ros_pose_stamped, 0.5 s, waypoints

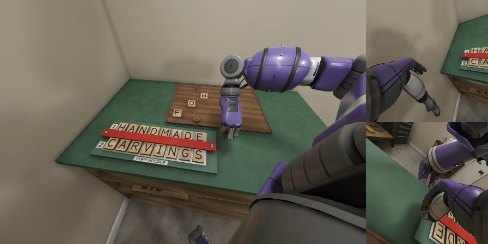R 261 -361 84, 0 1 -100, -73 69 0, 20, tips 15 29 124, 24 63 125, 6 64 125, -10 43 55. L 445 221 247, 0 0 -100, -100 0 0, 96, tips 15 12 123, 21 -106 124, 4 -106 125, -13 -107 122. Base. Head -40 47. Camera 152 -51 448, 52 -44 -73, -64 -76 0
right_pose: {position: {x: 0.2612, y: -0.3606, z: 0.0838}, orientation: {x: -0.397, y: 0.918, z: 0.003, w: 0.001}}
right_gripper: {position: 0.0200}
right_thumb: {thumb_x: 0.0151, thumb_y: 0.0286, thumb_z: 0.1240}
right_index: {index_x: 0.0239, index_y: 0.0630, index_z: 0.1252}
right_middle: {middle_x: 0.0064, middle_y: 0.0640, middle_z: 0.1250}
right_ring: {ring_x: -0.0098, ring_y: 0.0429, ring_z: 0.0553}
left_pose: {position: {x: 0.4451, y: 0.2215, z: 0.2470}, orientation: {x: 0.707, y: -0.707, z: -0.001, w: 0.001}}
left_gripper: {position: 0.0960}
left_thumb: {thumb_x: 0.0150, thumb_y: 0.0120, thumb_z: 0.1231}
left_index: {index_x: 0.0211, index_y: -0.1057, index_z: 0.1242}
left_middle: {middle_x: 0.0040, middle_y: -0.1062, middle_z: 0.1253}
left_ring: {ring_x: -0.0126, ring_y: -0.1069, ring_z: 0.1215}
base: {forward: 0.0000, left: 0.0000, turn_left: 0.000}
head: {pan: -0.701, tilt: 0.822}

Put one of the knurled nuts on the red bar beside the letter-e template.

right_pose: {position: {x: 0.2690, y: -0.3258, z: 0.0836}, orientation: {x: -0.676, y: 0.737, z: 0.003, w: 0.001}}
right_gripper: {position: 0.0050}
right_thumb: {thumb_x: 0.0165, thumb_y: 0.0439, thumb_z: 0.1200}
right_index: {index_x: 0.0229, index_y: 0.0547, index_z: 0.1229}
right_middle: {middle_x: 0.0061, middle_y: 0.0577, middle_z: 0.1225}
right_ring: {ring_x: -0.0098, ring_y: 0.0427, ring_z: 0.0555}
left_pose: {position: {x: 0.4449, y: 0.2215, z: 0.2471}, orientation: {x: 0.707, y: -0.707, z: -0.001, w: 0.001}}
